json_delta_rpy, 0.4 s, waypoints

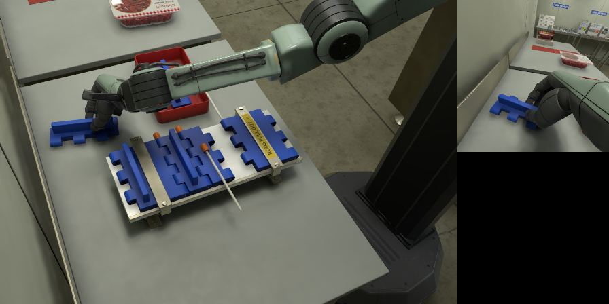R 787 -373 40, 41 -15 -90, -34 -94 0, 7, tips 19 43 148, 31 69 150, 8 69 149, -13 49 77. Camera 968 328 822, -39 -48 -78, -83 55 8

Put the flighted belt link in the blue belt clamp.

{"arm": {"position": {"x": -0.2, "y": -0.1, "z": 16.9}, "rotation": {"roll": 0.0, "pitch": 0.0, "yaw": 0.5}, "grip": 0.00, "thumb": {"thumb_x": 2.2, "thumb_y": 18.7, "thumb_z": -7.2}, "index": {"index_x": -1.6, "index_y": -9.7, "index_z": -3.6}, "middle": {"middle_x": -0.7, "middle_y": -8.4, "middle_z": -3.9}, "ring": {"ring_x": 0.0, "ring_y": 0.5, "ring_z": -5.2}}}
